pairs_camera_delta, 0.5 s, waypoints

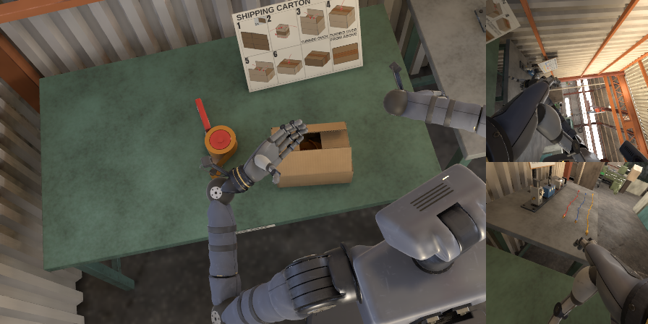R 530 -184 1625, 5 5 100, 99 -15 -4, 96, tips 15 -36 106, 21 130 107, 4 130 108, -13 131 104, -31 125 83. L 117 -26 1234, 73 -4 -68, -38 81 -45, 96, tips 15 36 106, 21 -130 107, 4 -131 109, -13 -131 104, -31 -125 83. Base. Camera 1674, -12 -37 -92

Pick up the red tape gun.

R: position x=-1 y=+1 z=+0 rotation rx=+0.0 ry=+0.0 rz=-0.1 thumb thumb_x=+0 thumb_y=+0 thumb_z=+0 index index_x=+0 index_y=+0 index_z=+0 middle middle_x=+0 middle_y=+0 middle_z=+0 ring ring_x=+0 ring_y=+1 ring_z=+0 little little_x=+0 little_y=+0 little_z=+0 | L: position x=+0 y=+0 z=+0 rotation rx=+0.1 ry=+0.0 rz=+0.0 thumb thumb_x=+0 thumb_y=+0 thumb_z=+0 index index_x=+0 index_y=+0 index_z=+0 middle middle_x=+0 middle_y=+0 middle_z=+0 ring ring_x=+0 ring_y=+0 ring_z=+0 little little_x=+0 little_y=-1 little_z=+0 | base forward=+18 left=+1 turn_left=+5.2
